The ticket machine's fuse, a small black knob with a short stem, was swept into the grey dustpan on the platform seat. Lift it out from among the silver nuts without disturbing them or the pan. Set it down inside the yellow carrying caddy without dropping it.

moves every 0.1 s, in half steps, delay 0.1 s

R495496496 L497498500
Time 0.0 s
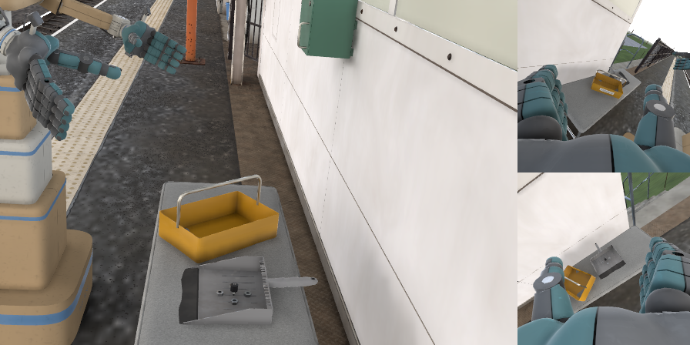C521 R417585564587547485465537414156t500404681i543593684m514593684r486593684l457593684e293507550 L421602787567517427437462433157t500597680i543407683m514407683r486407683l457407683e303559810

R496496495506504501500t500506500i500494500m500494500r500494500l500494500
R502496496516510501500t500511500i500489500m500489500r500489500l500489500
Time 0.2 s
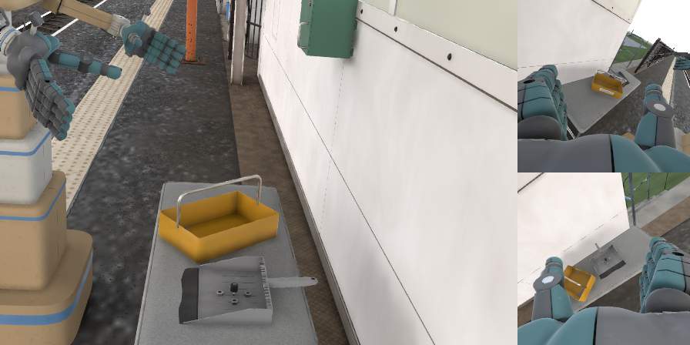C521 R417585564587547485465537414156t500404681i543593684m514593684r486593684l457593684e293507550 L421602787567517427437462433157t500597680i543407683m514407683r486407683l457407683e303559810

R510494497526516501500t500511500i500489500m500489500r500489500l500489500
R516492498537524500500t500510499i500489500m500489500r500489500l500489500
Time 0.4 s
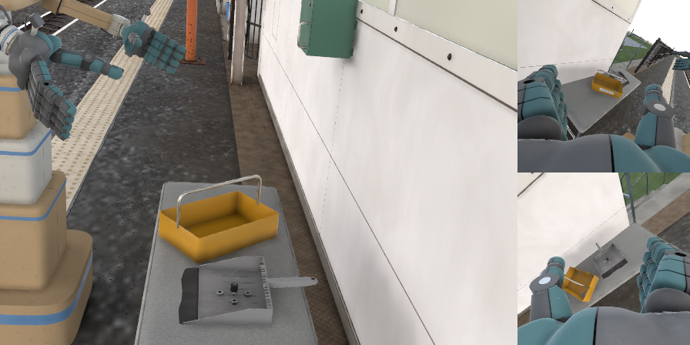C521 R418585564586548485462542417154t500408681i543588684m514588684r486588684l457588684e294507550 L421602787567517427437462433157t500597680i543407683m514407683r486407683l457407683e303558810

R517490500544530499500t500509499i500489500m500489500r500489500l500489500 L497500502
R519490498550534500500t500510499i500489500m500489500r500489500l500489500
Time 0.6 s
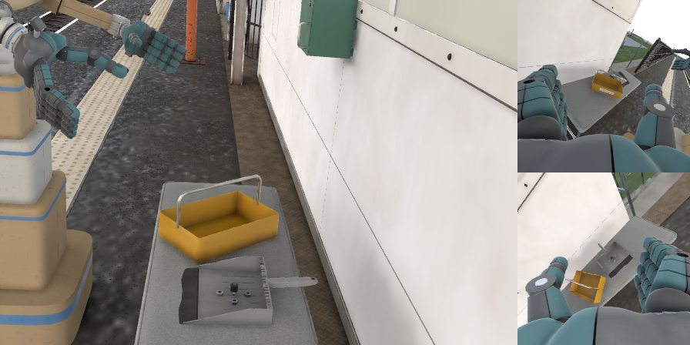C521 R421585564585550484455552427140t500415681i543581684m514581684r486581684l457581684e296507549 L421602787567517427437462433157t500597680i543407683m514407683r486407683l457407683e303559810

R520490500553536500500t500510499i500490499m500490499r500490499l500490499
R522488499553536500500t500510499i500490499m500490499r500490499l500490499
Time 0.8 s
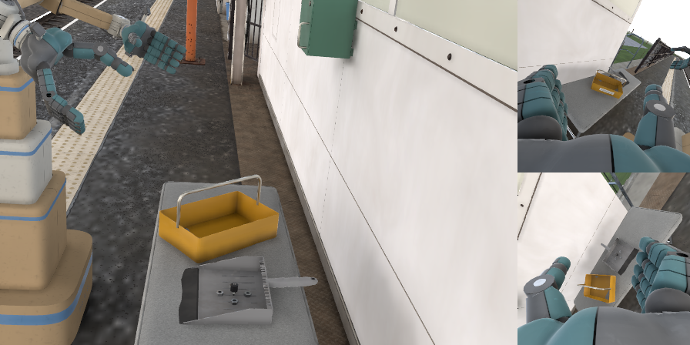C521 R424585564582554483445567450126t500421681i543573684m514573684r486573684l457573684e300507548 L421602787567517427437462433157t500597680i543407683m514407683r486407683l457407683e303558810

R520488500552538499500t500511500i500489500m500489500r500489500l500489500
R522490499550540497500t500512500i500488500m500488500r500488500l500488500
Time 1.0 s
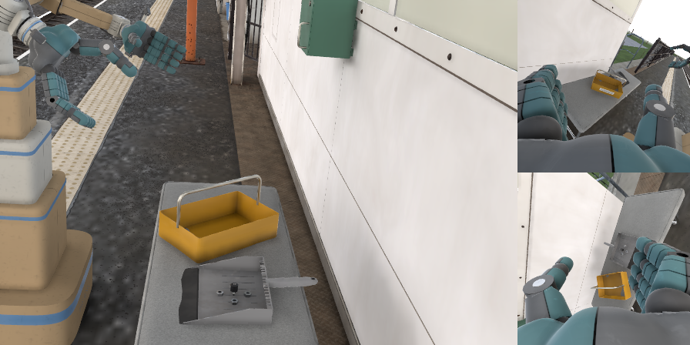C521 R427584564580558484440575473114t500427680i543567683m514567683r486567683l457567683e304506547 L421602787567517427437462433157t500597680i543407683m514407683r486407683l457407683e303558810

R520490500550540497500t500512500i500487500m500487500r500487500l500487500
R519490498549540498500t500512500i500488500m500488500r500488500l500488500
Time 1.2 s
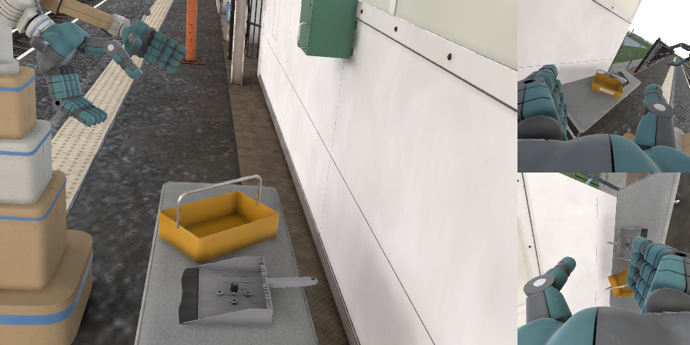C521 R430584565578561483438579498102t500433680i543560684m514560684r486560684l457560684e306508547 L421602787567517427437462433157t500597680i543407683m514407683r486407683l457407683e303558810

R520490500549540498500t500512500i500488500m500488500r500488500l500488500
R520492500549542498500t500512500i500488500m500488500r500488500l500488500
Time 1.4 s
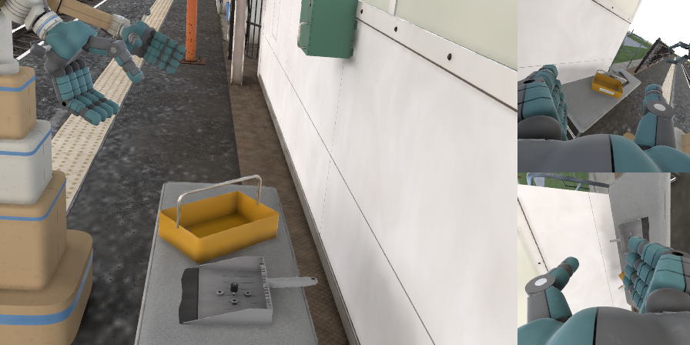C521 R433583565575564483440577522088t500439680i543553683m514553683r486553683l457553683e309509546 L421602787567517427437462433157t500597680i543407683m514407683r486407683l457407683e303558810

R521492502548544497500t500512500i500488500m500488500r500488500l500488500
R520492500546544498500t500512500i500488500m500488500r500488500l500488500
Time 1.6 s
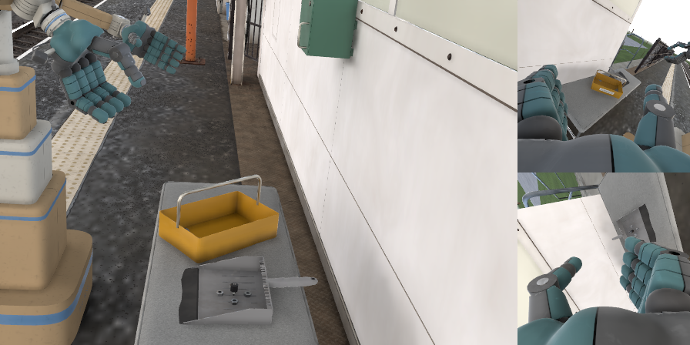C521 R436583565573566483446571546076t500445680i543546684m514546684r486546684l457546684e312510546 L421602787567517427437462433157t500597680i543407683m514407683r486407683l457407683e303558810

R520492500548544497500t500512500i500490500m500490500r500490500l500490500
R522492499546544495500t500512500i500495500m500495500r500495500l500495500
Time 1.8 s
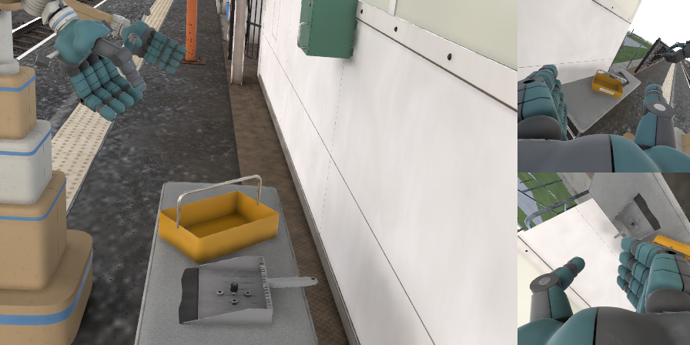C521 R439583566571569484456561566063t500450681i543539684m514539684r486539684l457539684e315513547 L421602787567517427437462433157t500597680i543407683m514407683r486407683l457407683e303558810

R522492499545544494500t500503500i500499500m500499500r500499500l500499500
R523492500547542492500t500507498i500496499m500496499r500496499l500496499
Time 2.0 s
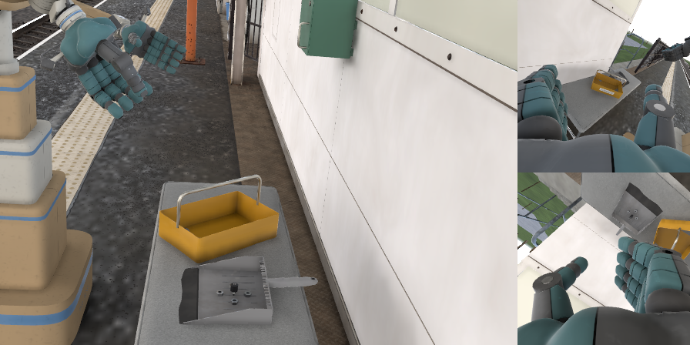C521 R442583566569571485470548583054t500456681i543536684m514536684r486536684l457536684e317516547 L421602787567517427437462433157t500597680i543407683m514407683r486407683l457407683e303558810

R527494500548542491500t500503500i500498500m500498500r500498500l500498500
R534494499550540490500t500505500
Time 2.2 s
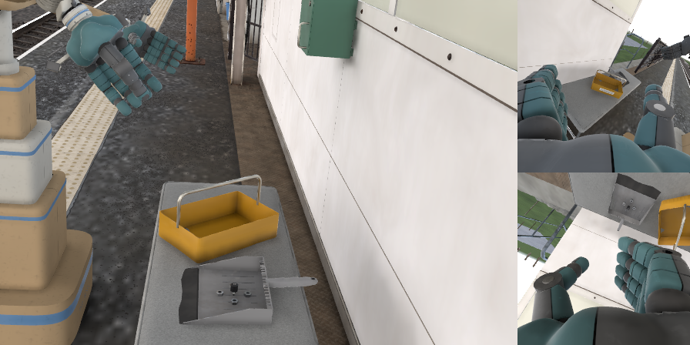C521 R445582566569571487485532594051t500458680i543535683m514535683r486535683l457535683e319518548 L421602787567517427437462433157t500597680i543407683m514407683r486407683l457407683e303558810

R544492502549538488500t500504500
R554490502548538491500t500507499i500497500m500497500r500497500l500497500
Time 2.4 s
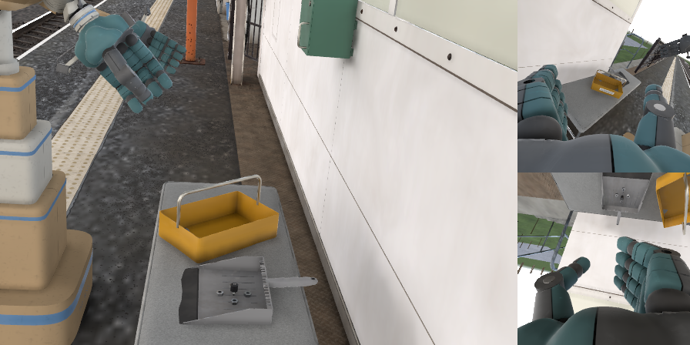C521 R450582566569571490500513599048t500460680i543534683m514534683r486534683l457534683e322521549 L421602787567517427437462433157t500597680i543407683m514407683r486407683l457407683e303558810

R552490503544534495500t500502500i500499500m500499500r500499500l500499500
R545490504536530498500t500504500i500498500m500498500r500498500l500498500
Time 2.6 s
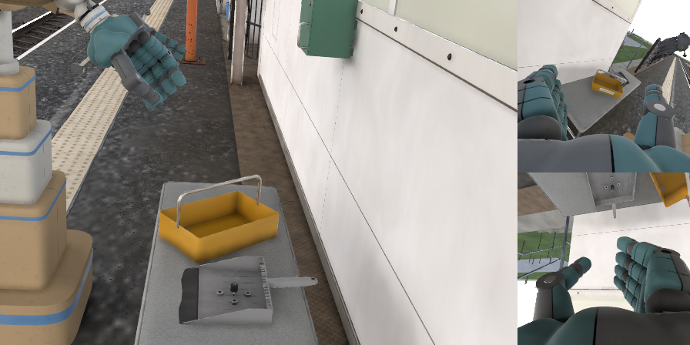C521 R456581567570571493515495599044t500463680i543533684m514533684r486533684l457533684e326526551 L421602787567517427437462433157t500597680i543407683m514407683r486407683l457407683e303558810

R534490502527526500500t500500501i500501500m500501500r500501500l500501500
R526492501520520500500
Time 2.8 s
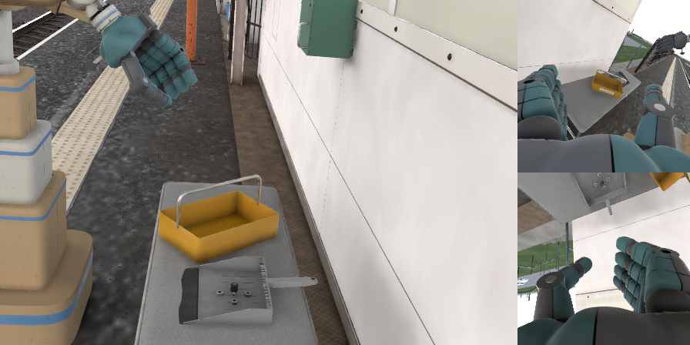C521 R461581567569572495525482595043t500464680i543532683m514532683r486532683l457532683e330530553 L421602787567517427437462433157t500597680i543407683m514407683r486407683l457407683e303558810

R513494500512512499500
hold
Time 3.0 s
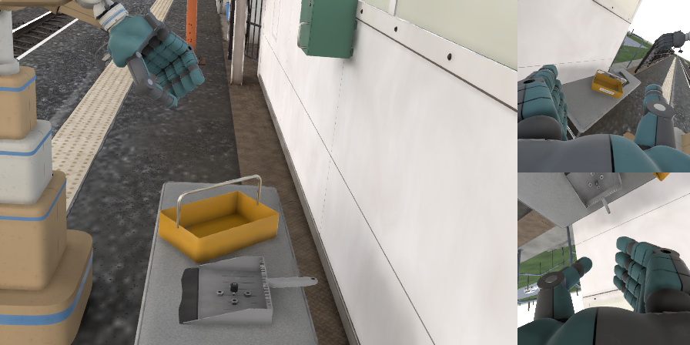C521 R464580568569572496531476592044t500463680i543533684m514533684r486533684l457533684e334532554 L421602787567517427437462433157t500597680i543407683m514407683r486407683l457407683e303558810

hold
hold
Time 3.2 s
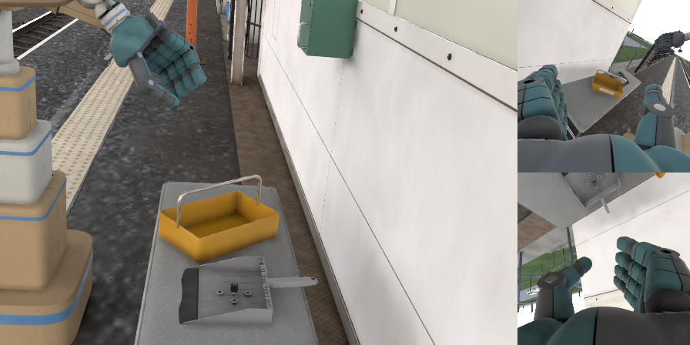C521 R465580568569572496532475591044t500463681i543533684m514533684r486533684l457533684e335532554 L421602787567517427437462433157t500597680i543407683m514407683r486407683l457407683e302558810

R498498497 L498500501
R498504497e523532518 L498506501e524514495
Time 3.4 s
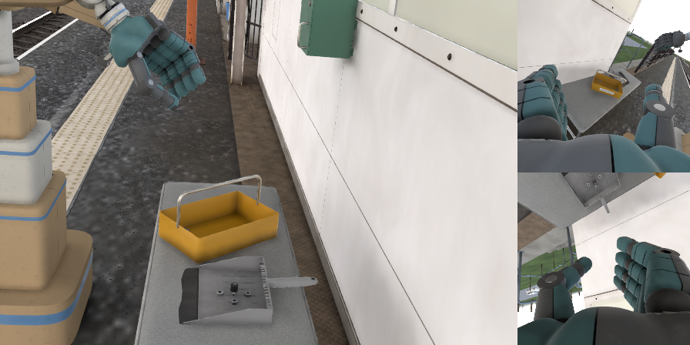C521 R464580568569572496532475591044t500463681i543533684m514533684r486533684l457533684e335532554 L421602787567517427437462433157t500597680i543407683m514407683r486407683l457407683e302558810

R496510498e522538516 L497514500e522522496
R496518498e521544514 L497520500e522528496
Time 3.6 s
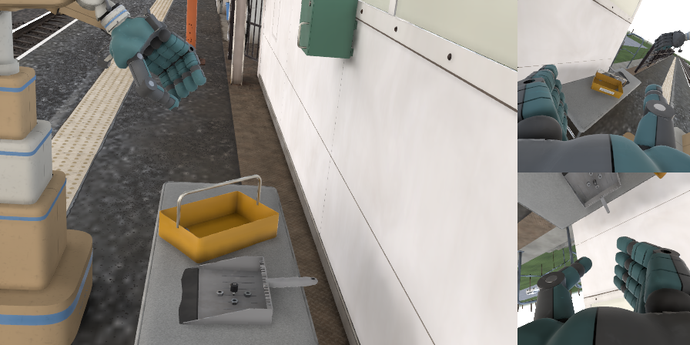C521 R465581568569572496532475591044t500463681i543533684m514533684r486533684l457533684e335533555 L421603787567517427437462433157t500597680i543407683m514407683r486407683l457407683e303559810

R496522498e522550516 L497524500e522534496
R496530498e522556516 L498530501e522540496
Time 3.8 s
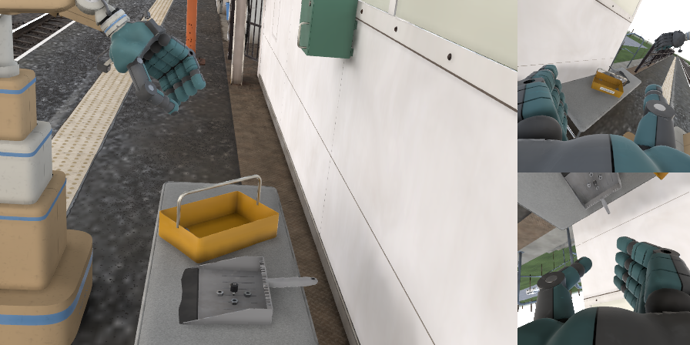C521 R465584568569572496532475591044t500463681i543533684m514533684r486533684l457533684e335535554 L421606787567517427437462433157t500597680i543407683m514407683r486407683l457407683e303561810

R496534498e521560514 L498536501e522546496
R496542498e522566516 L497544502e522550496
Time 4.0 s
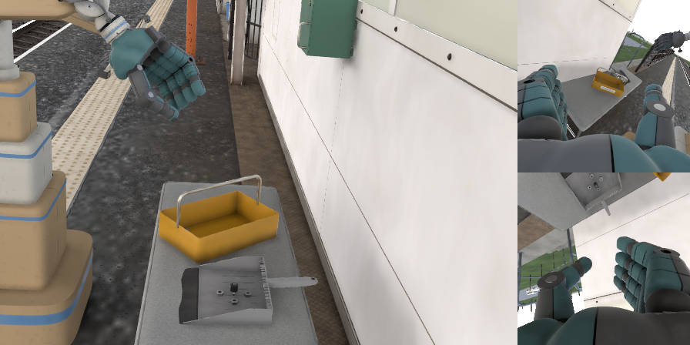C521 R465588568569572496532475591044t500463681i543533684m514533684r486533684l457533684e335539554 L421609787567517427437462433157t500597680i543407683m514407683r486407683l457407683e303565810

R494546499e520570517 L496548501e524552495
R494550499e520572520 L497550500e524552492
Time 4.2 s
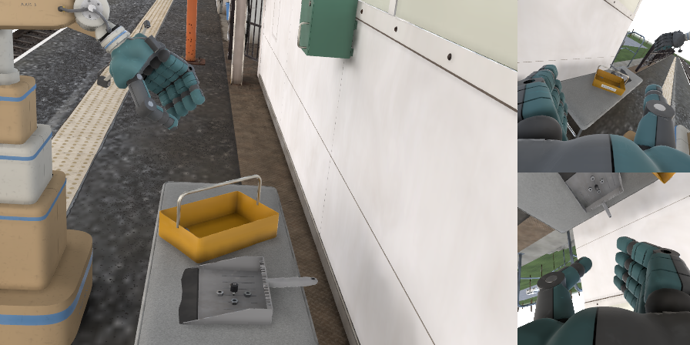C521 R465593568569572496532475591044t500463681i543533684m514533684r486533684l457533684e335543554 L421615787567517427437462433157t500597680i543407683m514407683r486407683l457407683e303569810

R496546498e520568517 L498546501e525550494
R496538498e521562514 L498540501e522546496
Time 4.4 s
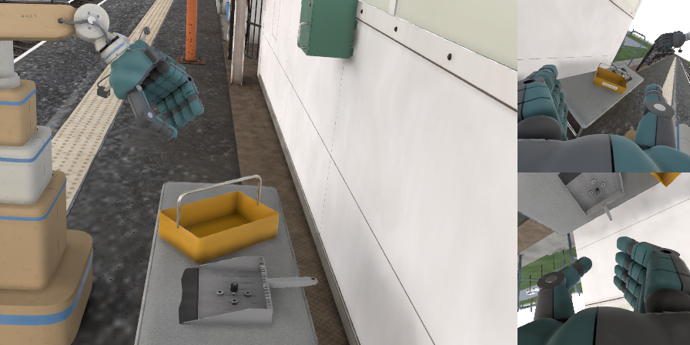C521 R464599568569572496532475591044t500463681i543533684m514533684r486533684l457533684e335549555 L421620787567517427437462433157t500597680i543407683m514407683r486407683l457407683e303574809

R496536498e522558513 L497540500e520546497
R496536498e522560513 L497538500e520546497
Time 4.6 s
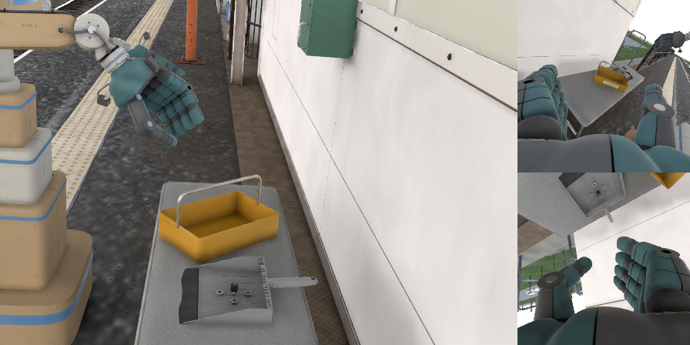C521 R464603568569572496532475591044t500463681i543533684m514533684r486533684l457533684e335553555 L421625787567517427437462433157t500597680i543407683m514407683r486407683l457407683e304579809

R496538498e521562514 L497540500e520546497
R497536500e521560512 L498538501e519544498
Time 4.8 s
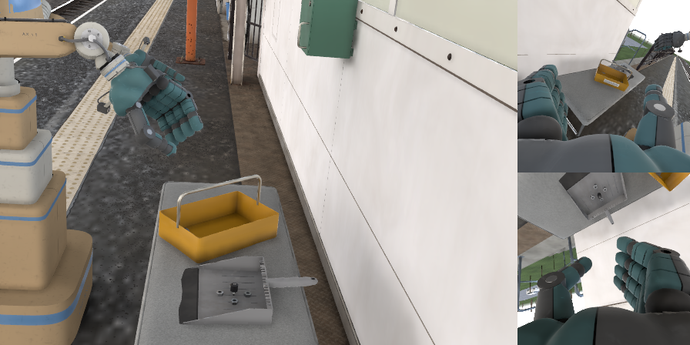C521 R464608567569572495532475591044t500463681i543533684m514533684r486533684l457533684e335557554 L421629787567517427437462433157t500597680i543407683m514407683r486407683l457407683e304583809

R497538500e521560512 L498540501e519546498
R496538498e521560512 L497540502e517546500
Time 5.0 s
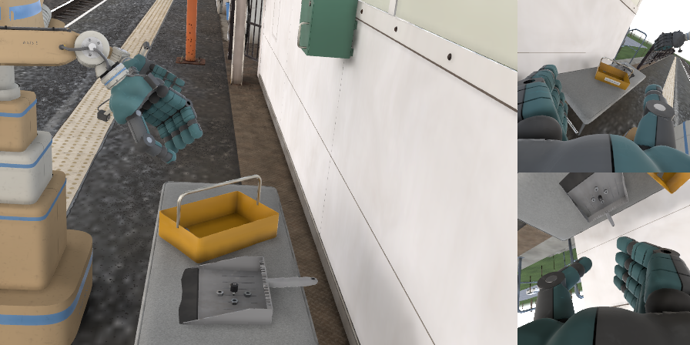C521 R465612568569572495532475591044t500463681i543533684m514533684r486533684l457533684e335561554 L421634787567517427437462433157t500597680i543407683m514407683r486407683l457407683e304587809

R494540499e520560513 L497542502e519548498
R494538499e520558510 L497540500e519546498
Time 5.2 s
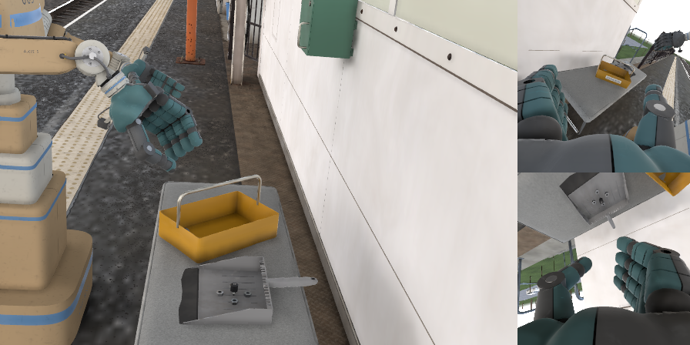C521 R465616567569572495532475591044t500463681i543533684m514533684r486533684l457533684e335565554 L421637787567517427437462433157t500597680i543407683m514407683r486407683l457407683e304592810

R496540498e521560512 L497542500e519548498
R496538498e520560510 L498540501e517546500
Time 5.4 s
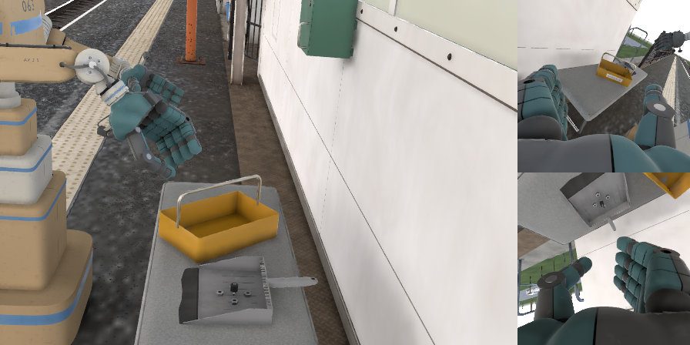C521 R464621568569572495532475591044t500463681i543533684m514533684r486533684l457533684e335569553 L421643787567517427437462433157t500597680i543407683m514407683r486407683l457407683e304596810

R496540498e520560510 L498542501e519546498
R496540498e520560510 L498542501e519546498
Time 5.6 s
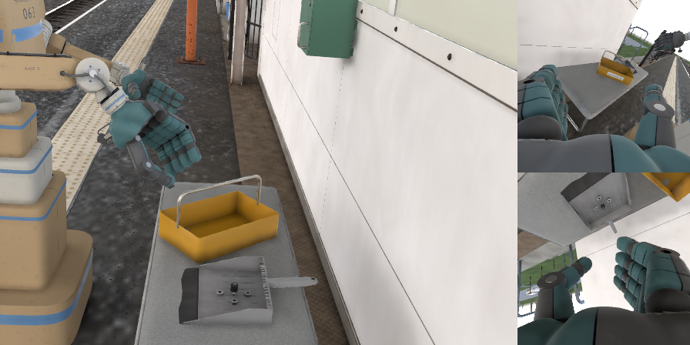C521 R464625568569572495532475591044t500463681i543533684m514533684r486533684l457533684e335572553 L421647787567517427437462433157t500597680i543407683m514407683r486407683l457407683e304601810

R496542498500502500500e521562512 L497544502e519548498
R497540500e520560510 L497542502e517546500
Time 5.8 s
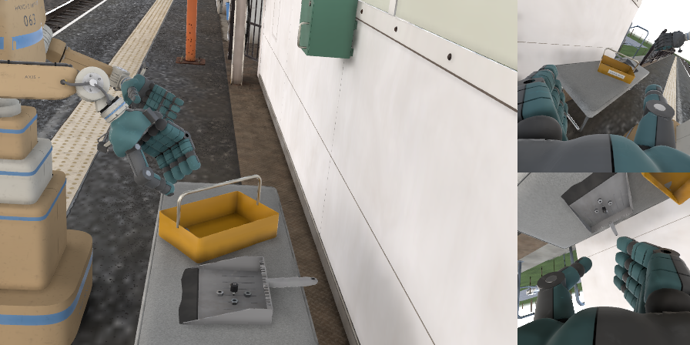C521 R464630567569572495532475591044t500463681i543533684m514533684r486533684l457533684e335576553 L421651787567517427437462433157t500597680i543407683m514407683r486407683l457407683e304605810

R497540500500500500500e519560508 L497544500e516548498
R496538498e518556507 L497540500e516546498
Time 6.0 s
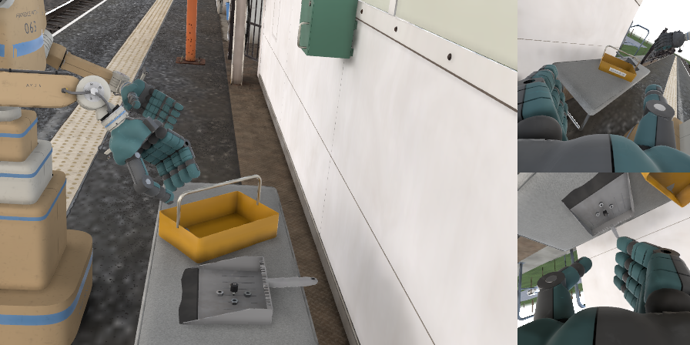C521 R464636568569572495533475591044t500463681i543533684m514533684r486533684l457533684e336580552 L421657787567517427437462433157t500597680i543407683m514407683r486407683l457407683e304610811

R496536498e518554507 L497538500e517544500
R496538498e516558508 L498540501e517544500
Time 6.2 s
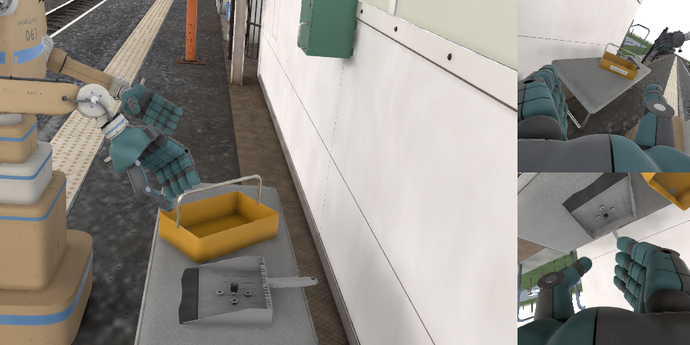C521 R464640567569573495532475591044t500463681i543533684m514533684r486533684l457533684e336583552 L421662787567517427437462433157t500597680i543407683m514407683r486407683l457407683e304614811

R496538498e516556508 L498540501e517546500
R496540498e516556508 L497542500e517546500
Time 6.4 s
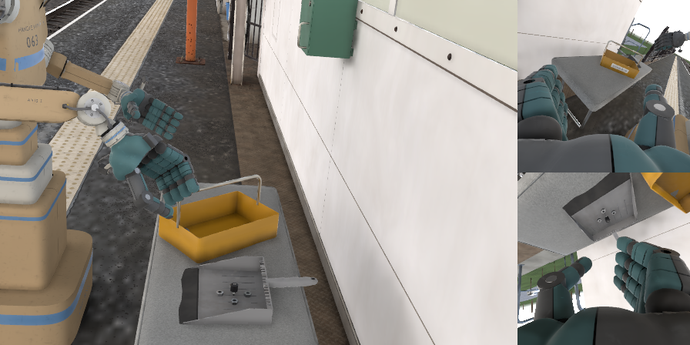C521 R464645567569573495532475591044t500463681i543533684m514533684r486533684l457533684e337586551 L421666787567517427437462433157t500597680i543407683m514407683r486407683l457407683e304618811

R496538498e518554507 L497540500e516544501
R496538498e516554505 L498540501e516544501
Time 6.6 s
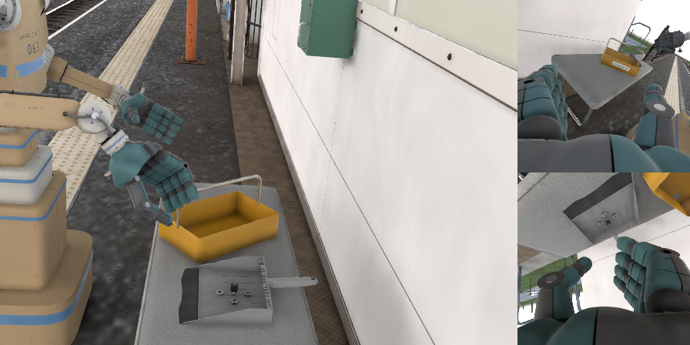C521 R464648567569572496532475591044t500463681i543533684m514533684r486533684l457533684e337589550 L421670787567517427437462433157t500597680i543407683m514407683r486407683l457407683e304622812

R496536498e516552505 L498540501e516544501
R496538498e516554505 L498540501e516544501
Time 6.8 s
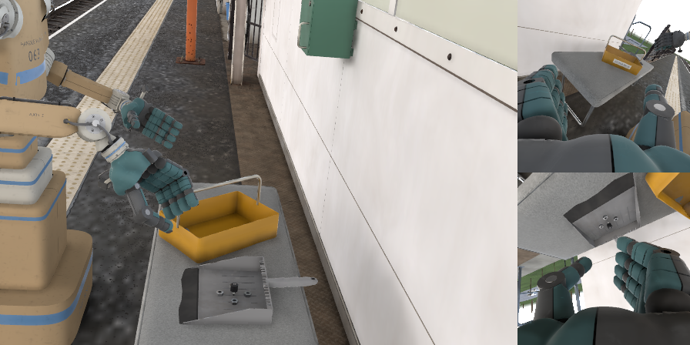C521 R464654567569573496532475591044t500463681i543533684m514533684r486533684l457533684e337592550 L421676787567517427437462433157t500597680i543407683m514407683r486407683l457407683e305626812

R496538498e516554505 L498542501e516544501
R496540498e516554505 L498544501e517546500
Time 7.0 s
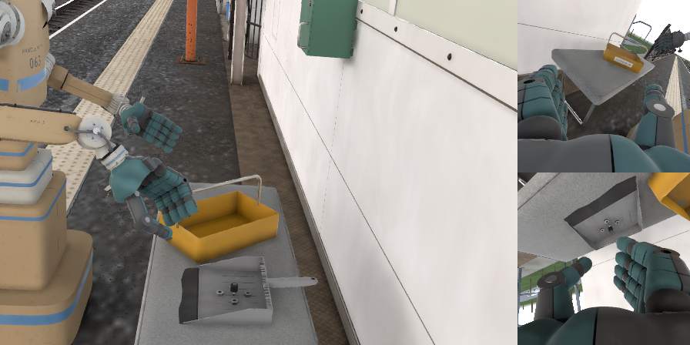C521 R464659567569573496532475591044t500463681i543533684m514533684r486533684l457533684e338595549 L421680787567517427437462433157t500597680i543407683m514407683r486407683l457407683e305630812

R496538498e515552504 L498542501e516544501
R495536496e515548504 L497540500e514544502
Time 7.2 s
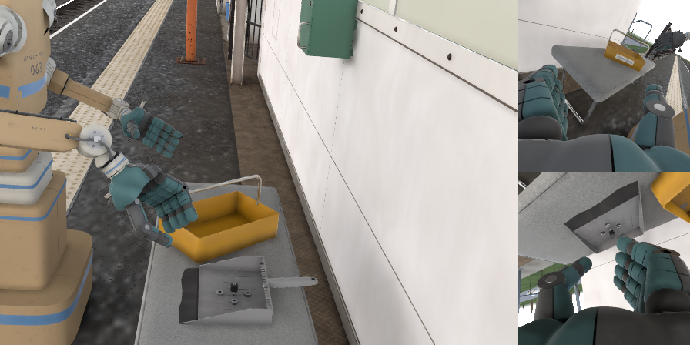C521 R464663567569573496532475591044t500463681i543533684m514533684r486533684l457533684e339597548 L421685787566517427437462433157t500597680i543407683m514407683r486407683l457407683e305634813

R495534496e515546504 L497538500e514542502
R495534496e514546502 L498538501e514542502
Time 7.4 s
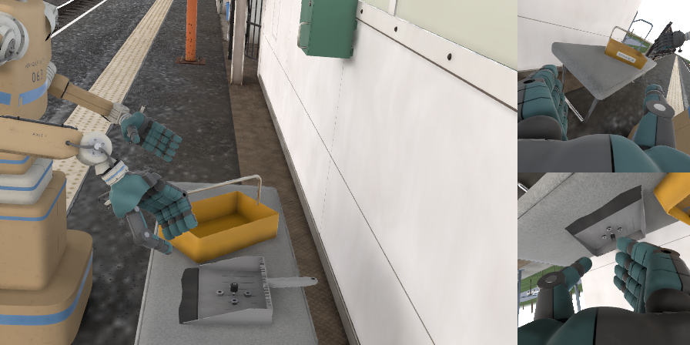C521 R464668567569573496532475591044t500463681i543533684m514533684r486533684l457533684e339599548 L421689787567517427437462433157t500597680i543407683m514407683r486407683l457407683e305638813

R494534499e514546502 L498540501e516542501
R494532499e516542501 L498538501e514542502
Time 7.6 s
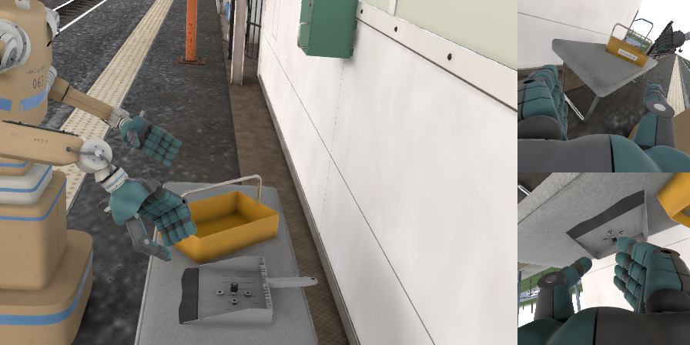C521 R464671567569573496532475591044t500463681i543533684m514533684r486533684l457533684e340600547 L421693787567517427437462433157t500597680i543407683m514407683r486407683l457407683e305642814

R495528496e517530500 L498532501e512538506
R494522495e522514496 L498526501e510534510
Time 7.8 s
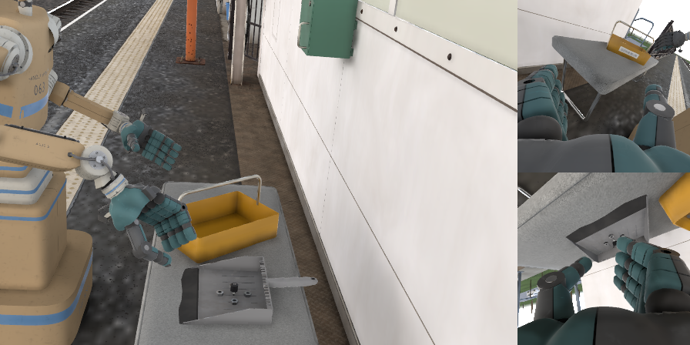C521 R464676568569573496532475591044t500463681i543533684m514533684r486533684l457533684e342601546 L421698787567517427437462433157t500597680i543407683m514407683r486407683l457407683e306646814

R493512498e519514498 L498520501e509528506
R493506498499502498500e508524501 L498512501e513522500
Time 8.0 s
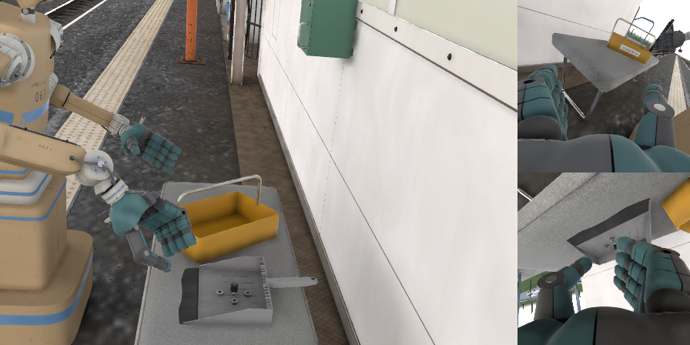C521 R464679567569573496532475591044t500463681i543533684m514533684r486533684l457533684e344599545 L421700787566517427437462433157t500597680i543407683m514407683r486407683l457407683e305648816

Re501534502 L498506501
hold
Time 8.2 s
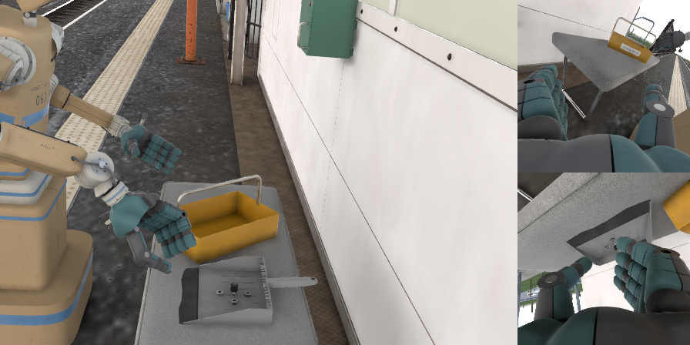C521 R464680568569572495533475591044t500463681i543533684m514533684r486533684l457533684e346597545 L421701787567517427437462433157t500597680i543407683m514407683r486407683l457407683e305650817

hold
L497500500
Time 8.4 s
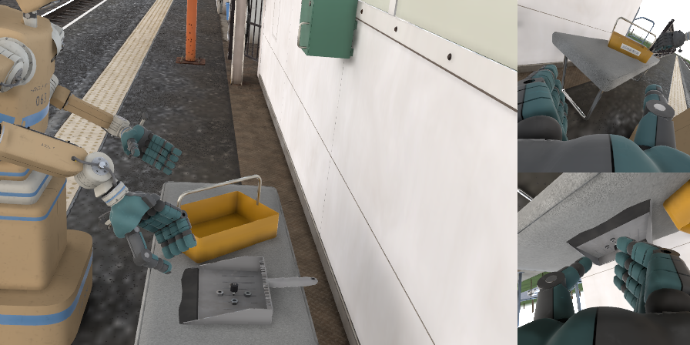C521 R465680568569572495533475591044t500463681i543533684m514533684r486533684l457533684e346597545 L421701787567517427437462433157t500597680i543407683m514407683r486407683l457407683e305650817

R492494496
hold
R502494496503504500500t500506500i500495500m500495500r500495500l500495500
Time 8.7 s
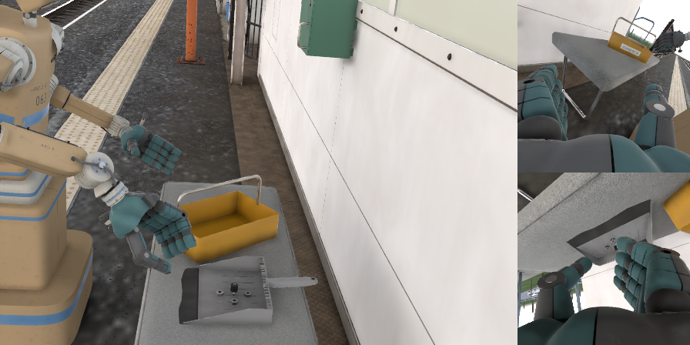C521 R464680567569572495533475591044t500463681i543533684m514533684r486533684l457533684e346597545 L421701787567517427437462433157t500597680i543407683m514407683r486407683l457407683e305650817

R524500495510510503500
R552506496516514508500i500495500m500495500r500495500l500495500
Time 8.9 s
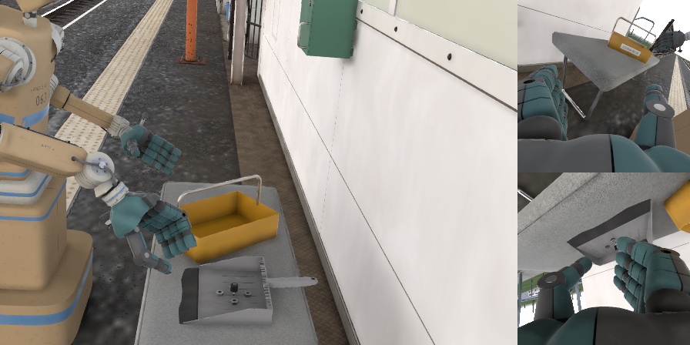C521 R465680567569572495533475591044t500463681i543533684m514533684r486533684l457533684e346598545 L421701787567517427437462433157t500597680i543407683m514407683r486407683l457407683e305650817

R578510504524514515500t500503499i500499500m500499500r500499500l500499500 L500500500
R595510514526510521500t500507498i500497499m500497499r500497499l500497499
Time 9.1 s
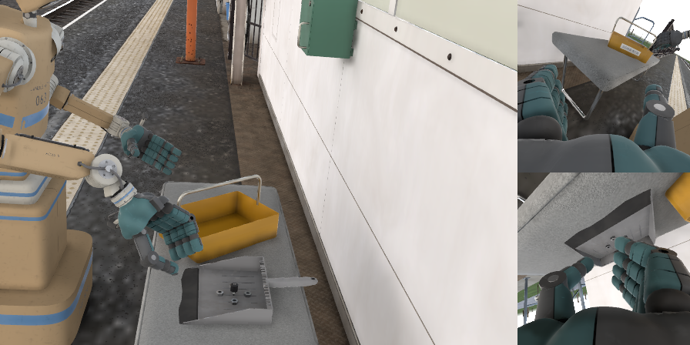C521 R469680567567574495538471588037t500467681i543530683m514530683r486530683l457530683e348610547 L421702787567517427437462433157t500597680i543407683m514407683r486407683l457407683e305650817

R602512519525506524500t500502500i500499500m500499500r500499500l500499500
R597514522522502526500t500505499i500498500m500498500r500498500l500498500
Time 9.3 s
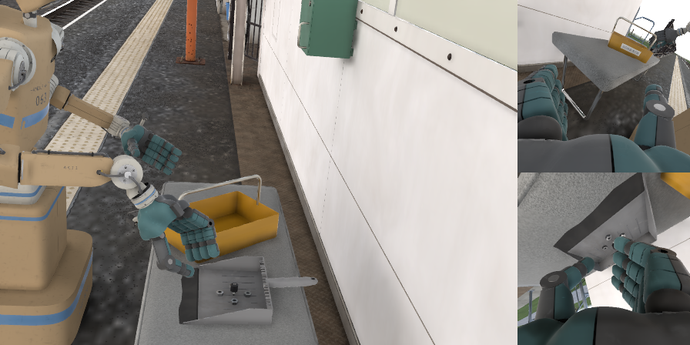C521 R478682567562579499544466583034t500468680i543529683m514529683r486529683l457529683e358624553 L421702787567517427437462433157t500597680i543407683m514407683r486407683l457407683e306650817

R584514519519502528500t500508498i500497499m500497499r500497499l500497499
R569512516514502529500t500499500i500499500m500499500r500499500l500499500
